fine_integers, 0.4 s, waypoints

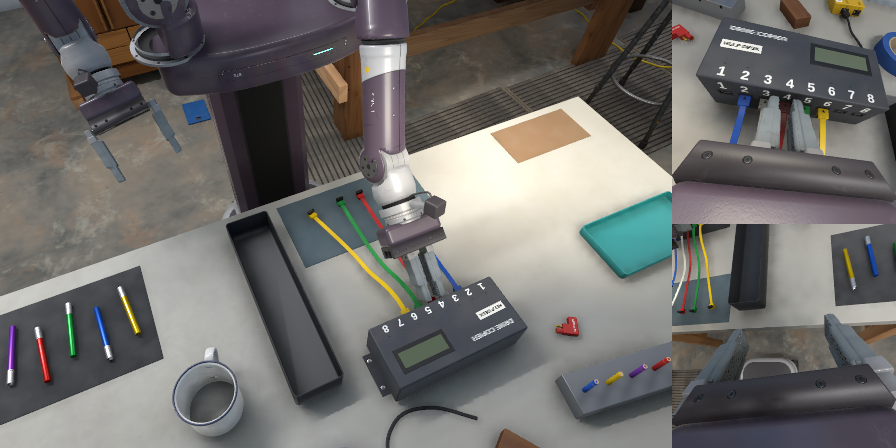R 228 -300 148, 69 18 -70, 14 -98 -11, 94. L 610 46 52, 82 -1 -57, -1 -100 0, 15. Base. Camera 879 -253 744, -53 25 -81, 43 90 0
22778,-30006,14840,-27578,-1290,-11306,9400,60986,4618,5162,27791,-73,14530,1488,0,0,0

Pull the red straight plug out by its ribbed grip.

22826,-30024,14827,-27585,-1293,-11309,9400,60750,4372,4315,27819,-88,14434,1488,15,-2,-5
